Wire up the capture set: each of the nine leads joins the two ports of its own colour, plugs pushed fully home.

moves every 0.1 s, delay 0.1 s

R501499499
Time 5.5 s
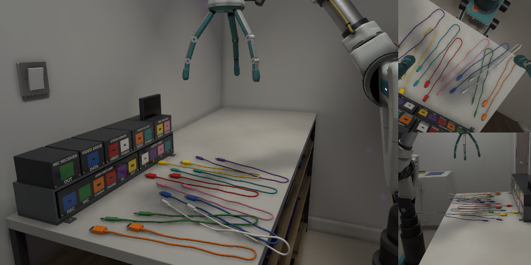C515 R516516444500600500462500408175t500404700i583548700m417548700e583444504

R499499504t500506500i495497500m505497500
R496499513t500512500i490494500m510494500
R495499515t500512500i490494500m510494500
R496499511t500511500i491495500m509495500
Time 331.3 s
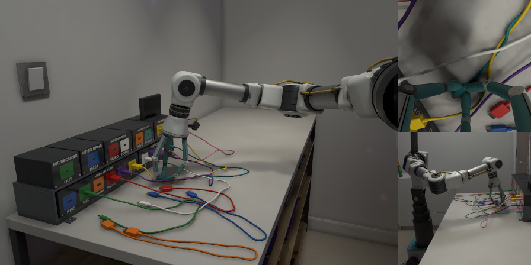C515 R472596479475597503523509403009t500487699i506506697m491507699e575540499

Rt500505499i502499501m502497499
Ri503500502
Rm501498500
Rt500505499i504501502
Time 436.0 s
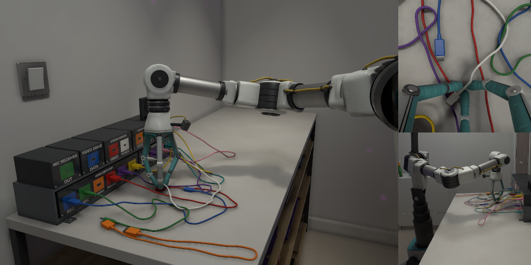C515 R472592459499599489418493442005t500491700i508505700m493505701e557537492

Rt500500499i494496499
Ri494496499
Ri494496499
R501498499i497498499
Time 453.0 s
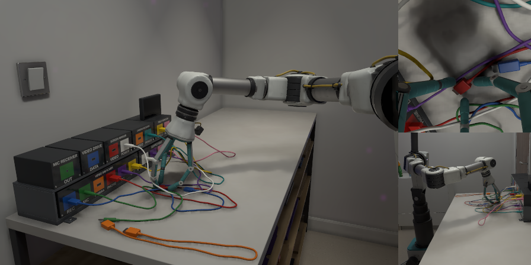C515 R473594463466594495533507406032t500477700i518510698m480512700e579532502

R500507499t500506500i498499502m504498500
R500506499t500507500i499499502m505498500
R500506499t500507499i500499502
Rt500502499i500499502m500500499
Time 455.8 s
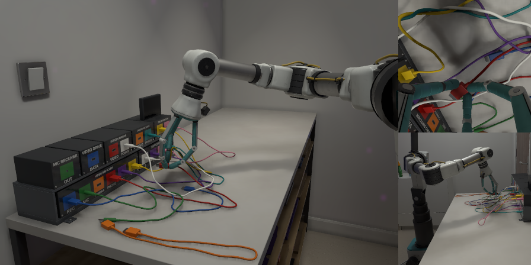C515 R477576463466594497529507404014t500484700i506507697m492510698e579524502

R476466488500522499500
R466477487500523499500
R459486488501523499500
R454495492501520500500
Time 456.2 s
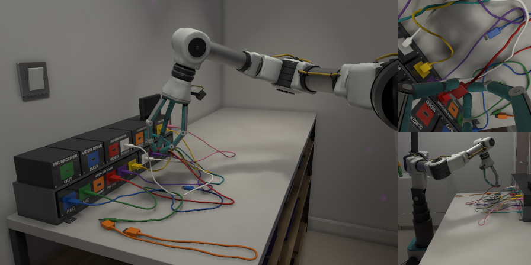C515 R468565460467594505504507400014t500484700i506507697m492510698e564519497

R454502497501517500500e459494479
R462508501
R473510503
R485508503500502501500
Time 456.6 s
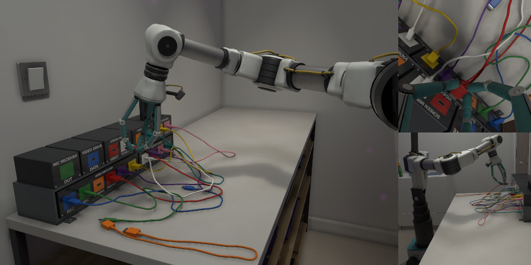C515 R454566460470595512486507401014t500484700i506507697m492510698e552518491

hold
hold
hold
hold
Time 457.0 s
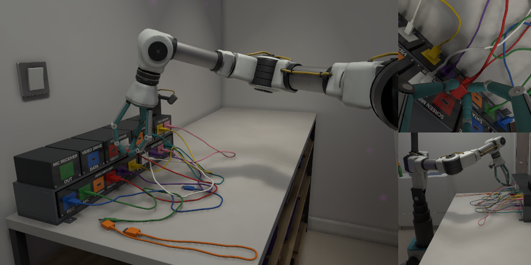C515 R451568461469594512484507401014t500484700i506507697m492510698e552519490

R496499501500499500500
R492498503499498499500
R490498504
R491498503
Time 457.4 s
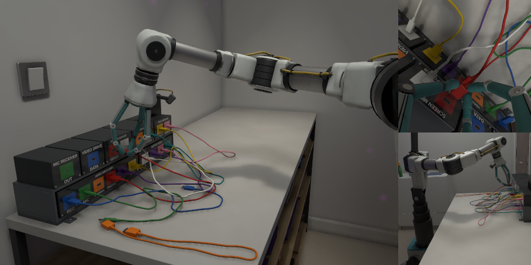C515 R449568462470595510486506401014t500484700i506507697m492510698e550519490

R493498502
R494498501
R495499501
R496499500
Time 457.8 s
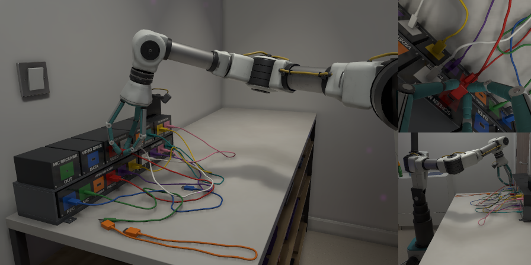C515 R446568463470595510486506401014t500484700i507507697m492510698e549518489

R497498500
R497497500t500514496i493492497m509489496
R497496500t500516495i490491496m510488495
R497496500t500517495i488490495m512487494
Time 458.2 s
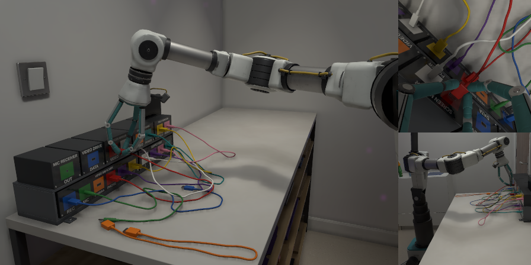C515 R446568463470595510486506401014t500484700i508507698m493510698e548518488

Rt500518494i487490494
hold
hold
R496498499501502500500t500521493i484488493m515484492
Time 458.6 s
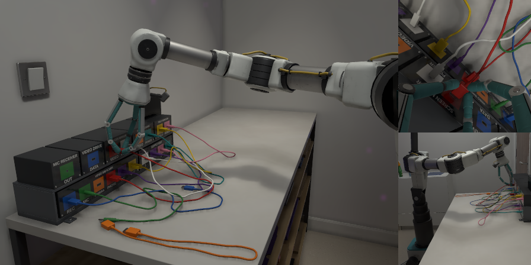C515 R446567464470595510486506401013t500484700i508507697m493511698e548518488

R495498499500503500500t500524491i480486490m519482489
R493498500500504500500i479485490
R493498500500504500500t500525491m519482489
R492497500500503500500
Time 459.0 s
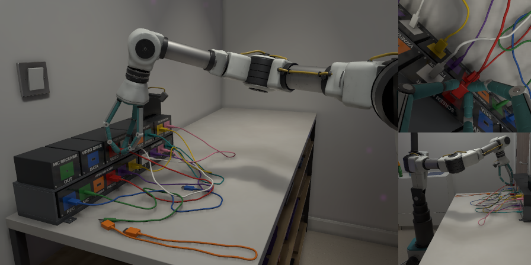C515 R445567464472595511482506402013t500484699i508507697m495511698e546518487

R492497500500503500500
R491497501500504500500
R491498501500504500500
R492497500500504500500
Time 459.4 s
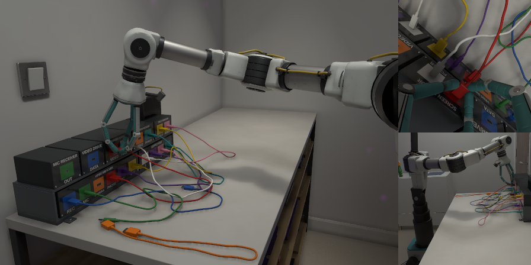C515 R444567464474596512478506403013t500484699i508507697m496511697e544517485

R491498501500503501500
R491498501
hold
R492498501501501501500
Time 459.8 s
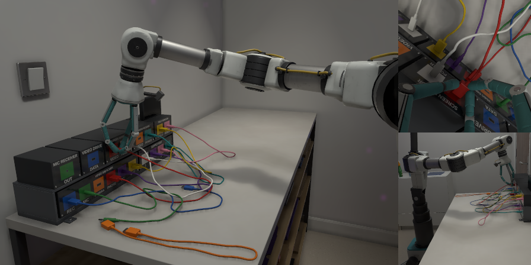C515 R443567464475596512476506403013t500484700i510507698m499511696e543517484

hold
hold
hold
R497498499t500513496i487492495m507490496
R501498497t500499500i499500500m499500500
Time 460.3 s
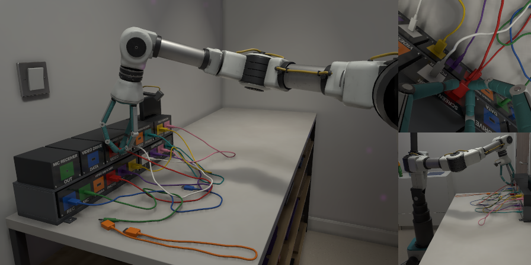C515 R443567464475596512475506403014t500484700i511506698m500511696e543517484

R503498496i501501500
R504496496t500499500i502501500m498501500
R506492496t500499500i502502500m498501500
R508488494t500499499i503502500m497502500
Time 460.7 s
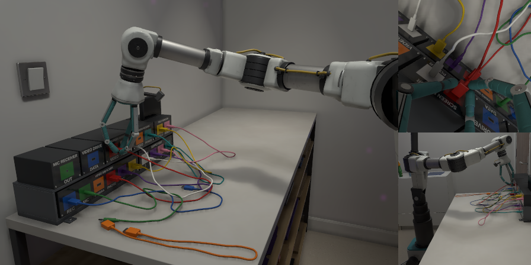C515 R444567463474596513475506403017t500480700i512507698m498512697e544517485

R512487489t500498499m497502500
R515489482m495501500
R517492469500501500500t500497500i504502501m489501502
R517494456500502500500i505502501m488499502
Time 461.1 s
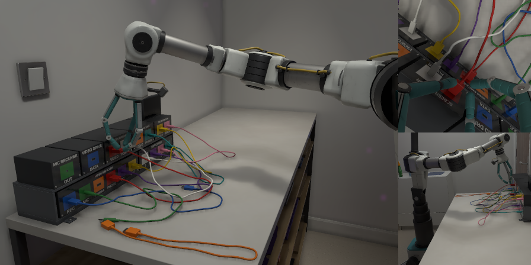C515 R447563460474596513475506403023t500478699i515509698m494513697e545515486

R515495445501504501500i505502501m490499502
R512497439501505501500m494499501
R510499435501506501500
R509500434501507501500m498499501
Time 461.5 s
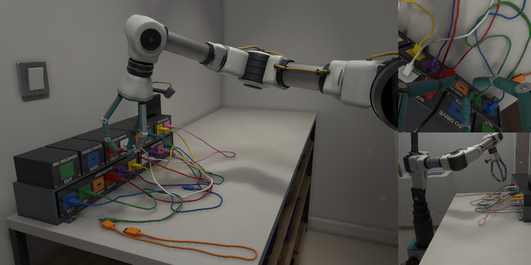C515 R452562442473595515470507405033t500476699i520511699m482512699e540514481

R507502434501508501500
R504505435501508502500
R500515440501507502500e471503468
R496526447501506502500e473508468
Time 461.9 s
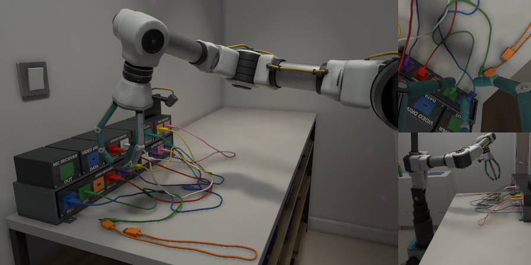C515 R454563420473595519462507408033t500476699i520511699m480511700e529514470

R495537462501505501500e481515477
R496542477501504501500
R498539490
R499531496
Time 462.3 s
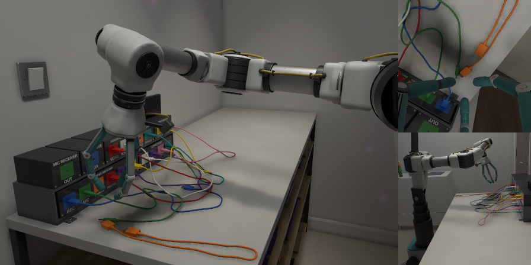C515 R453576408473594522456508410033t500476699i520511699m480511700e524519464

R500518498
hold
hold
R501500499
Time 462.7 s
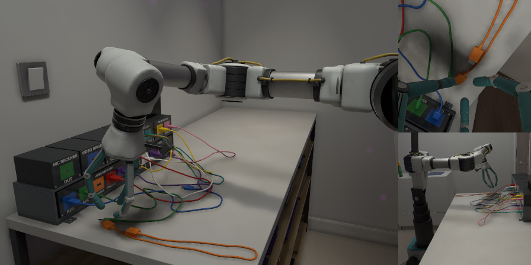C515 R452582408473594522456508411033t500476699i520511699m480511700e524522464

hold
hold
hold
R495500503500502500500
R490503506500504500500
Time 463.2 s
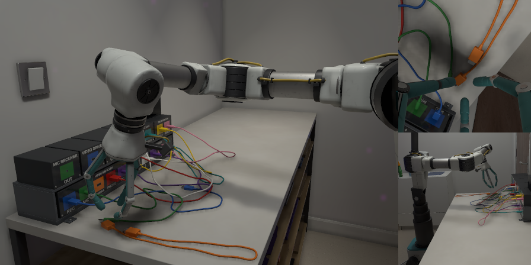C515 R452583408473594522456508411033t500476699i520511699m480511700e524522464

R489512506500505500500
R493520504500504500500
R497523501
R499521500500501500500
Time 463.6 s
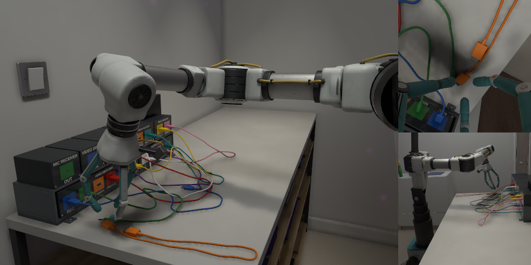C515 R449587410474594523452508413033t500476699i520511699m480511700e523525463

R500517499
R500514499
R498508502
R495504504
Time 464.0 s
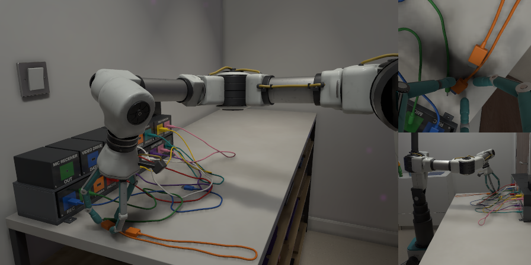C515 R449594410475594523451508413033t500476699i520511699m480511700e523528463

R496503504
R498505502t500503500i499500501m503498500
R499506501t500505500i497499501m505497500
R500507500i498499501
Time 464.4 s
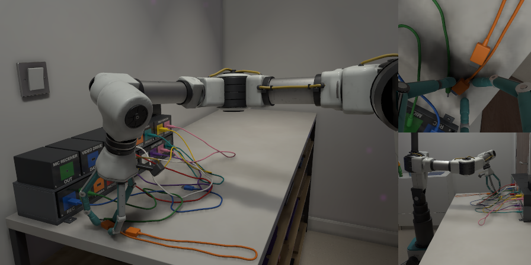C515 R448595411475594523451508413029t500478699i517510698m482511700e524528463

R500507500t500505500i499499502m505497500
R500506500t500505500i500499502m501500500
Rt500499500i500499503
Rt500504498i502500501m506496497
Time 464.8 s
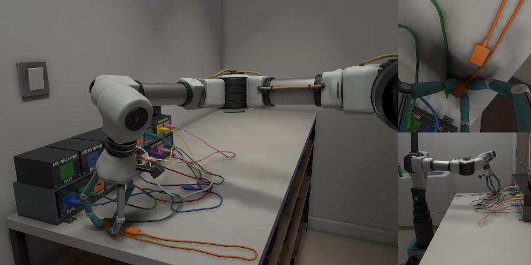C515 R448596411474594523451508413020t500482700i510507697m485510700e524529463

Rt500510497i496496499m513491495
Rt500517494i492493496m518489492
Rt500517494i491492496m516489493
Rt500517494m513488494
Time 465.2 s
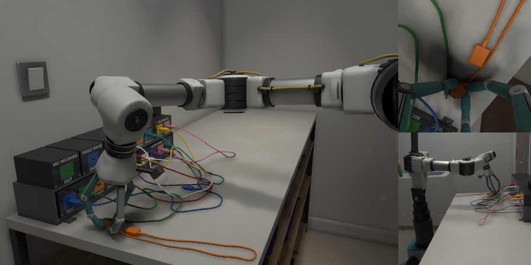C515 R448596411475594523451508413013t500483699i507506696m491509698e524529463

Rt500515495i492491497m510486495
hold
R500499500i492490497m509485495
R500493500i490492496m514488493
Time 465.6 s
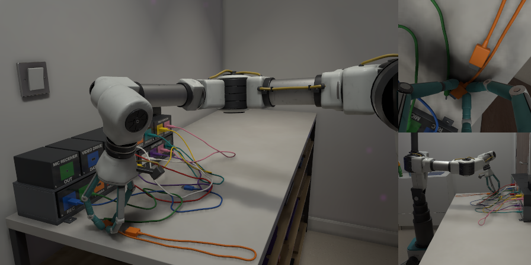C515 R448596411475594523451508413013t500483699i506506696m491509698e524529463

R501485499
R503476498t500513496i493494497m512490495
R505466498t500511497i496495498m508491496
R505456502500498500500
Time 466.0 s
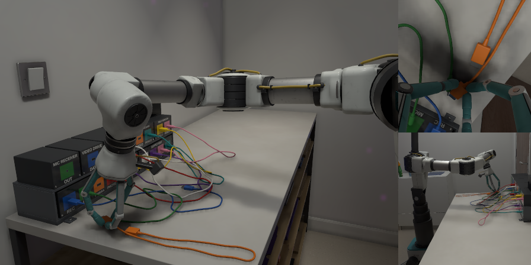C515 R448591412474594523451508413013t500483699i506506696m492509698e524526463

R504451511500495500500m508491497
R503451526501492501500i495495498
R501461540502489501500
R499474553502487501500
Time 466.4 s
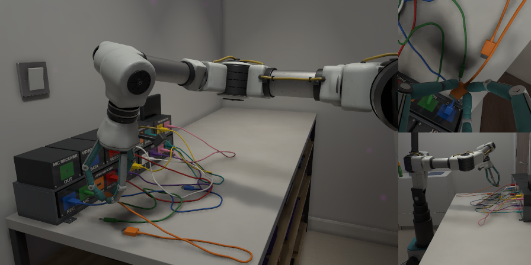C515 R449576417472594522457508410013t500483699i507506697m492509698e528518469

R497492558502487501500
R494507559502488501500e534505534
R494522549502490501500
R495535534501493501500
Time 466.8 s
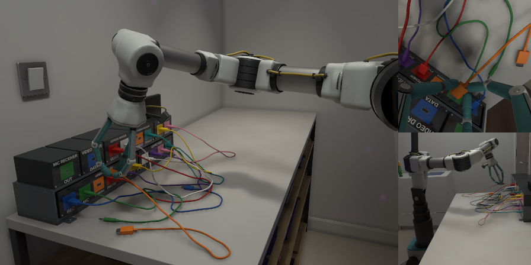C515 R447573436468593519470509405013t500483699i507506697m492510698e538519480

R495539518501495501500
R493534509
R493522503
R496511501
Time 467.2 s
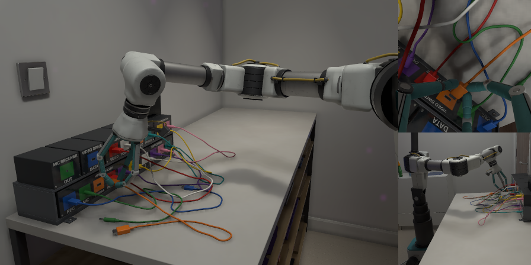C515 R445586444467593518476510403013t500483699i507506697m492509698e541525483

hold
hold
hold
hold
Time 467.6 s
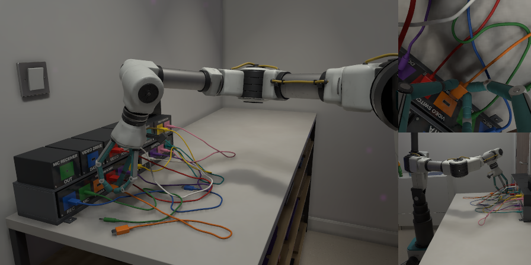C515 R444588444466592518476510403013t500483699i507506697m492510698e541525482

R496497501499498499500
R491496503498497499500
R489496504499497499500
R490498504
R493498503500499500500
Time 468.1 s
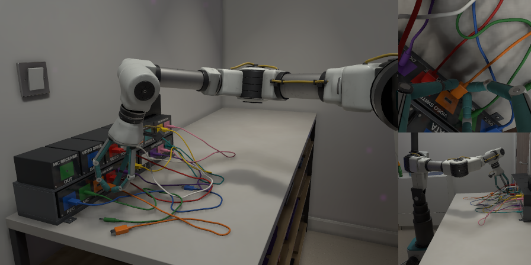C515 R441587445467593516479509403013t500483699i507506697m492510698e540525482

R494498501
R496499501
R496499500
R497498500
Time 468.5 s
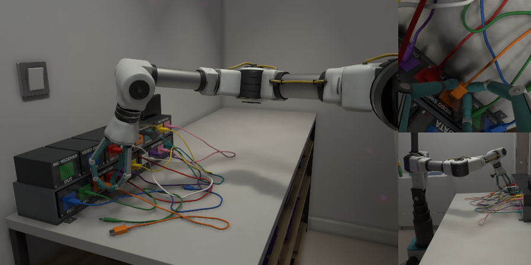C515 R439587446467593515479508403013t500483699i507506697m492510698e539525481

R497497500
R497496500t500512497i492494497m509489495
R497496500t500514496i490493496m511488494
Rt500515495i488492495m512486493
